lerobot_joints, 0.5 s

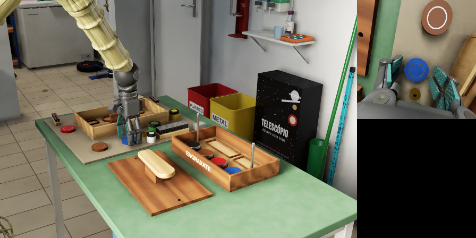R joints 139 22 16 113 -47 -39 29, 683 -240 27, -1 -1 -100, -14 99 -1, 74. Torso joints 527. Camera 291 -1533 633, 38 85 -37, 91 -41 0
{"j1.pos": 139.1, "j2.pos": 22.3, "j3.pos": 15.7, "j4.pos": 112.8, "j5.pos": -46.7, "j6.pos": -39.5, "j7.pos": 29.1, "grip.pos": 66, "t1.pos": 526.6}

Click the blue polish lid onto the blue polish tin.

{"j1.pos": 138.9, "j2.pos": 22.3, "j3.pos": 15.8, "j4.pos": 112.8, "j5.pos": -47.0, "j6.pos": -39.3, "j7.pos": 29.3, "grip.pos": 31, "t1.pos": 526.6}
